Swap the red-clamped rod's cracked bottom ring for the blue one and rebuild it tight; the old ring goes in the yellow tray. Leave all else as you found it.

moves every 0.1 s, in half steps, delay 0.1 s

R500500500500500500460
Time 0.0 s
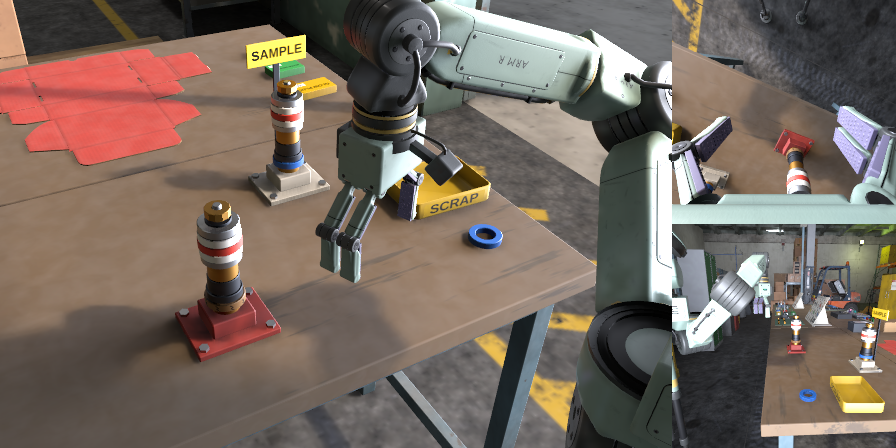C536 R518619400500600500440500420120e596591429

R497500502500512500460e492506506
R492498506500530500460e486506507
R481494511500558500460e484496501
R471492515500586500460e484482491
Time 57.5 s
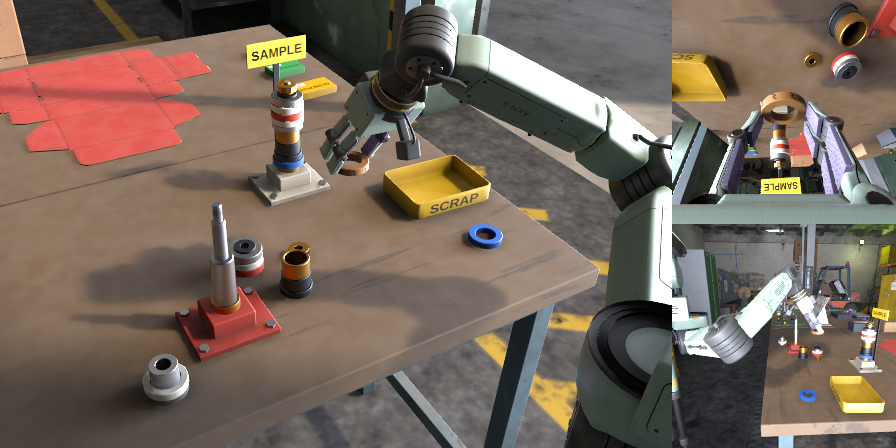C536 R516630470470584546412495453053e616621435

R570540571500524500500e535530488
R574540573500524500500e533530488
R572540570500522500500e530526487
R573538572500524500500e530526487
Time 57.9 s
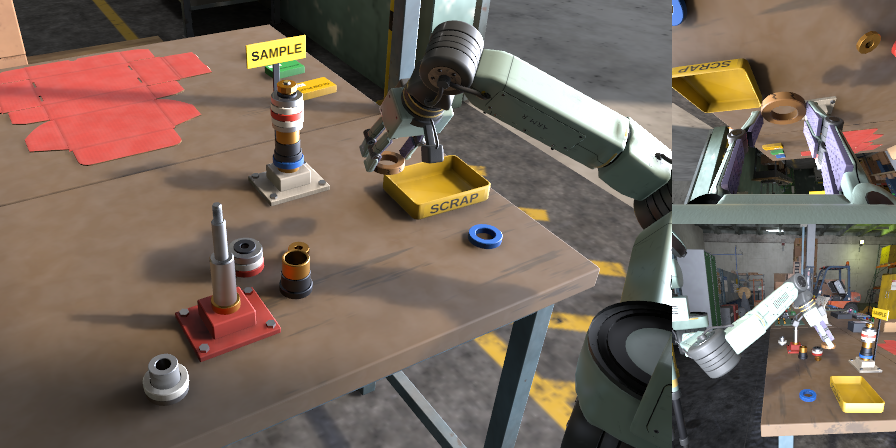C536 R532638486479584550405494469053e623627432

R570538571502524499500
R568538568502522499500
R562534559500520500500
R547524545500516500500
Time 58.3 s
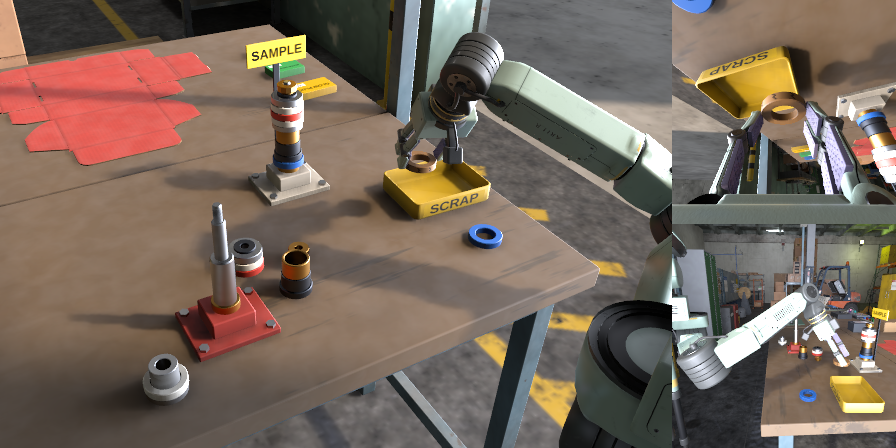C536 R547647501488584553401495486053e628631430

R530516530502510499500
R516508516
R506504506500502500500
R501500502
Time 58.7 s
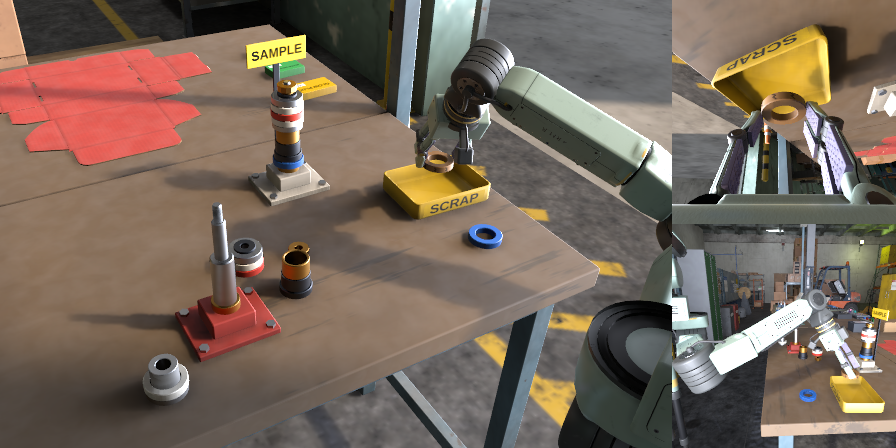C536 R552650507491584554400495492053e629632429

hold
hold
hold
R502512506
R505528514
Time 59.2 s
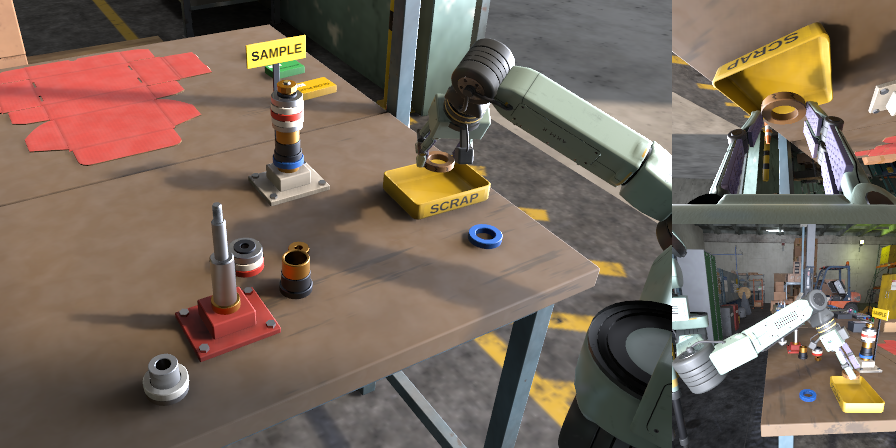C536 R553650507491584554400495492053e629633429

R505552518
R506568515e506542498
R504562509e503542498
R501546502
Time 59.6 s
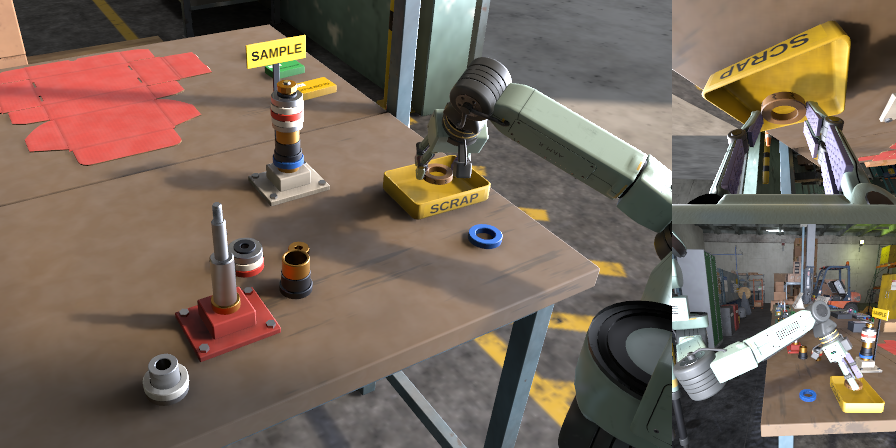C536 R553660510491584554400495492053e629638429

R500528500
R500514500
hold
hold
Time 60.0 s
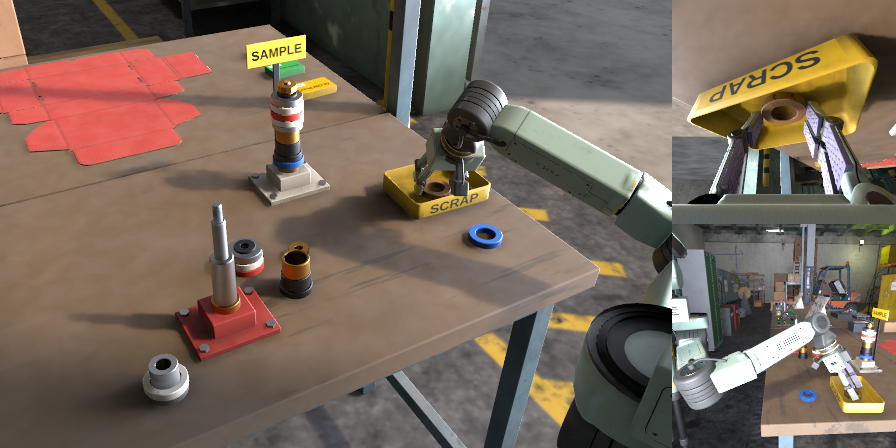C536 R554667511491584554400495492053e630642429

hold
R500500500500500500511
hold
hold
hold
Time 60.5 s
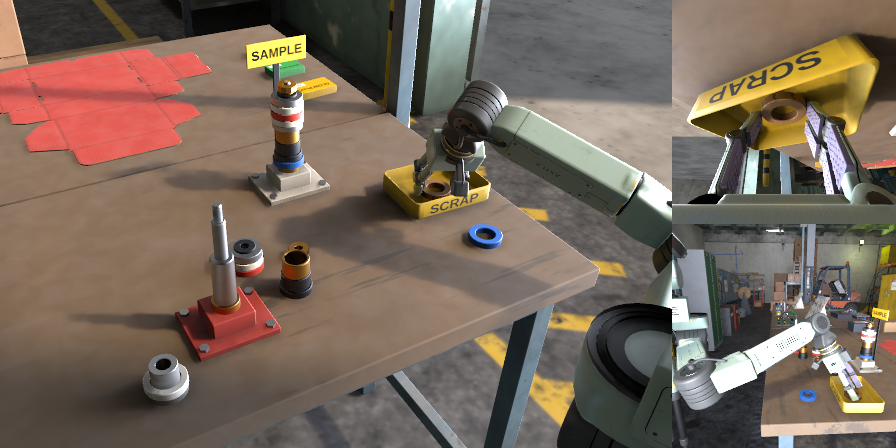C536 R554667511491584554400495492063e630642429

hold
hold
R500492500
R500480500
R501460497
